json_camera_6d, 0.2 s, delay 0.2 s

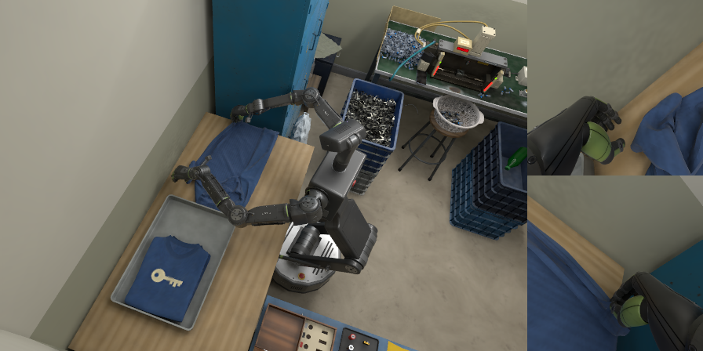R -165 -322 2131, -20 48 86, -91 -41 2, 0, tips 15 49 120, 17 60 126, 4 54 124, -13 51 122, -28 53 110. L -427 13 1888, -24 46 86, 88 48 -1, 24, tips 14 -27 123, 24 -68 126, 3 -65 125, -13 -67 122, -28 -68 110. Base. Camera 2490, 9 -53 -84
{"right": {"position": [-0.165, -0.322, 2.131], "rotation": [-0.365, 0.776, -0.514, -0.910, -0.413, 0.022], "gripper": 0.000, "thumb": [0.015, 0.049, 0.120], "index": [0.017, 0.060, 0.126], "middle": [0.004, 0.054, 0.124], "ring": [-0.013, 0.051, 0.122], "little": [-0.028, 0.053, 0.110]}, "left": {"position": [-0.427, 0.013, 1.888], "rotation": [0.412, -0.752, 0.515, 0.879, 0.476, -0.009], "gripper": 0.024, "thumb": [0.014, -0.027, 0.123], "index": [0.024, -0.068, 0.126], "middle": [0.003, -0.065, 0.125], "ring": [-0.013, -0.067, 0.122], "little": [-0.028, -0.068, 0.110]}, "base": [0.000, 0.000, 0.000]}

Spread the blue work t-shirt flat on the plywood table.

{"right": {"position": [-0.165, -0.322, 2.131], "rotation": [-0.364, 0.776, -0.515, -0.910, -0.413, 0.022], "gripper": 0.000, "thumb": [0.019, 0.069, 0.109], "index": [0.020, 0.038, 0.117], "middle": [0.004, 0.049, 0.121], "ring": [-0.013, 0.052, 0.122], "little": [-0.028, 0.053, 0.110]}, "left": {"position": [-0.420, 0.013, 1.892], "rotation": [0.382, -0.764, 0.521, 0.908, 0.415, -0.057], "gripper": 0.036, "thumb": [0.015, -0.022, 0.124], "index": [0.021, -0.072, 0.126], "middle": [0.004, -0.072, 0.125], "ring": [-0.013, -0.071, 0.121], "little": [-0.028, -0.074, 0.110]}, "base": [0.000, 0.000, 0.000]}
